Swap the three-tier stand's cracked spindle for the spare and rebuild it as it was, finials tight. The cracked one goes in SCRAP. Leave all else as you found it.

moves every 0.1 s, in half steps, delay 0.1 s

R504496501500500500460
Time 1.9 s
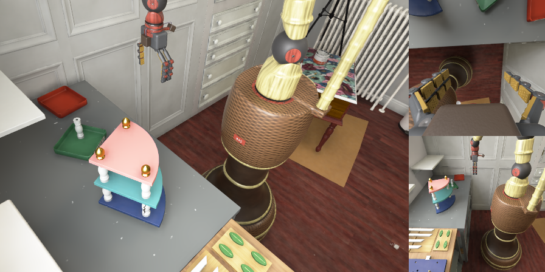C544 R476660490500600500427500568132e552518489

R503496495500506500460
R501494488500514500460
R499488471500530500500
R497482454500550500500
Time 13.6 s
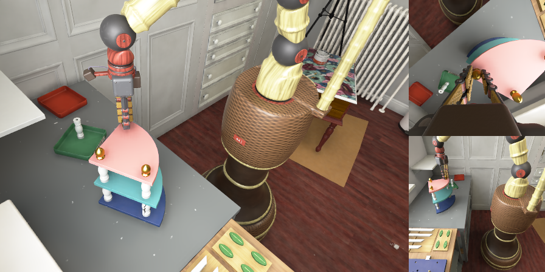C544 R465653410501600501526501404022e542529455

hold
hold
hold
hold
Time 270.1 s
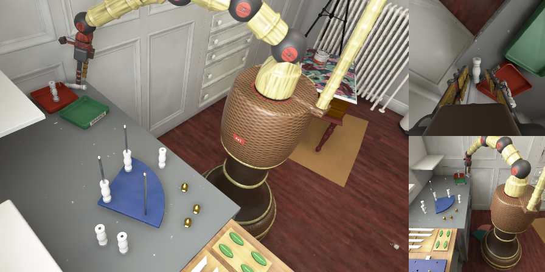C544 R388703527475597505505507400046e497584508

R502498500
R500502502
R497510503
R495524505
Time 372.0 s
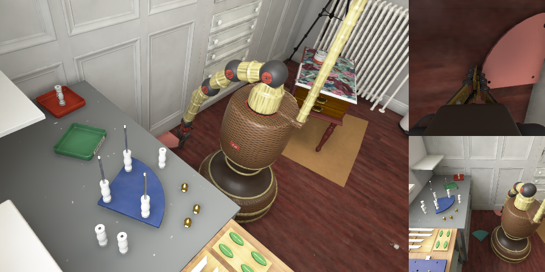C544 R515904620491599508427488567000e548737589

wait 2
R500500498
R500498498
R500496500
R500492500
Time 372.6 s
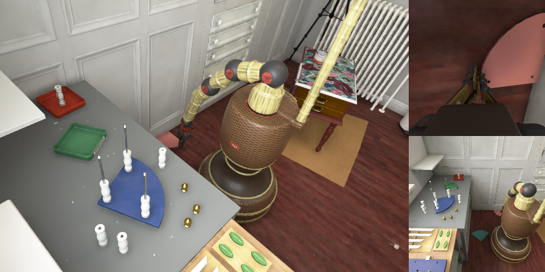C544 R515904620491599509427488567000e548736589

R500490500
R500488500
R500490500
R500492500
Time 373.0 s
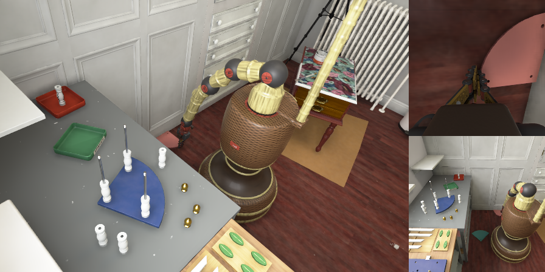C544 R515903620491599508427488567000e547735590

R500494500
hold
hold
hold
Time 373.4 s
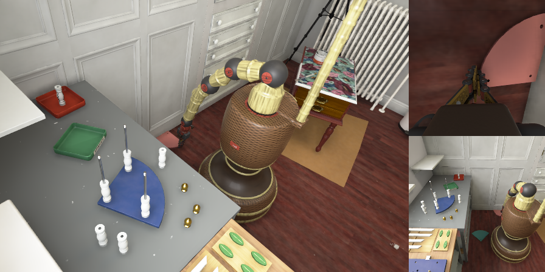C544 R515902620491599508427488567000e547734590

hold
R503498497e493500504
R508498494
R508504492
R505508497
R498510501
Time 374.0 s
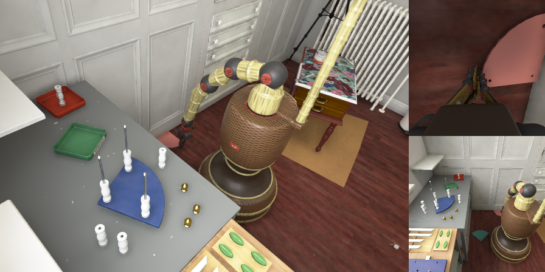C544 R516902619491599508427488567000e546733591

R495504505
R490498508
R495498505
hold
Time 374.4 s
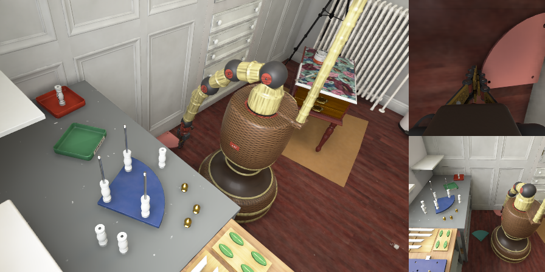C544 R515904620491599508427488567000e547736590

hold
hold
R498502501
hold
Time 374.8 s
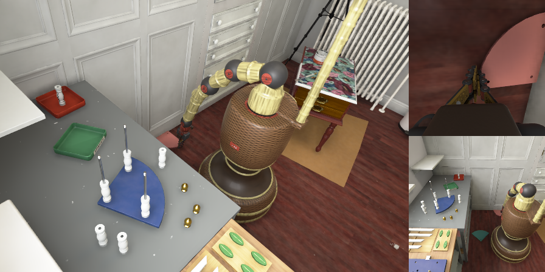C544 R515903620491599508427488567000e547736590

hold
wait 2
R498502501
R497502503
hold
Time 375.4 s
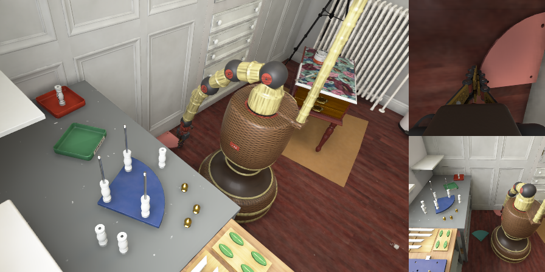C544 R514903621491599508427488567000e547736590

hold
hold
R498502501
R495502503
hold
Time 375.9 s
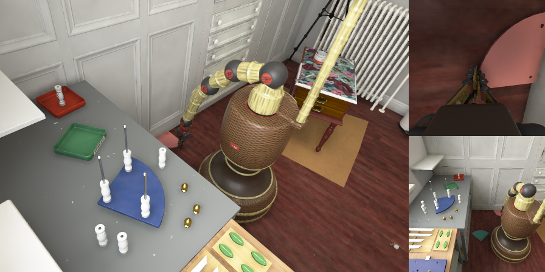C544 R514903621491599508427488567000e547736590

hold
hold
R500496500500500500540
R502488499500500502540
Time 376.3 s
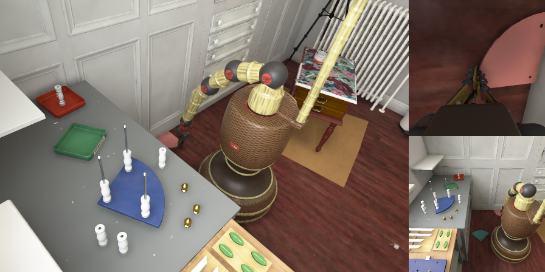C544 R514903621491599508427488567000e547736590

R502476499503500505540
R502468499506500508540
R498466501513500513540
R495468505516500518540
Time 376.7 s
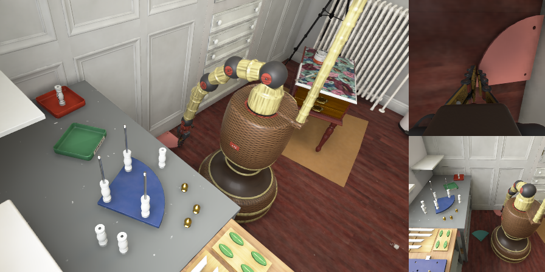C544 R514899621488599511427483567007e545731592

R495468505518500521540
R492470506516500518540
R495478505513500513532
R497486503508500508500
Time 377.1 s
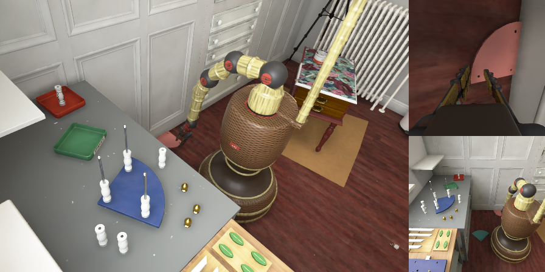C544 R512893622475594523431467564042e544725593

R500492502505500505500
hold
hold
hold
